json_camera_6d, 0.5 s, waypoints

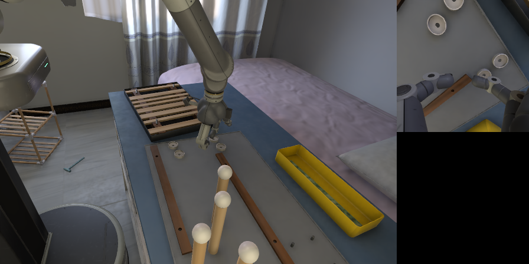R 38 31 854, -5 79 62, 44 -54 72, 31, tips 0 -28 158, 30 125 157, 0 26 160, -30 123 159. Base. Camera 1366, 7 -82 -57
{"arm": {"position": [0.038, 0.031, 0.854], "rotation": [-0.898, -0.305, 0.316, 0.436, -0.537, 0.722], "gripper": 0.031, "thumb": [0.000, -0.028, 0.158], "index": [0.030, 0.125, 0.157], "middle": [0.000, 0.026, 0.160], "ring": [-0.030, 0.123, 0.159]}, "base": [0.000, 0.000, 0.000]}

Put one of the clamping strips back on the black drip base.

{"arm": {"position": [0.127, 0.130, 0.739], "rotation": [-0.492, -0.530, 0.691, 0.871, -0.277, 0.407], "gripper": 0.031, "thumb": [0.000, -0.028, 0.158], "index": [0.030, 0.124, 0.157], "middle": [0.000, 0.026, 0.160], "ring": [-0.030, 0.125, 0.157]}, "base": [0.000, 0.000, 0.000]}
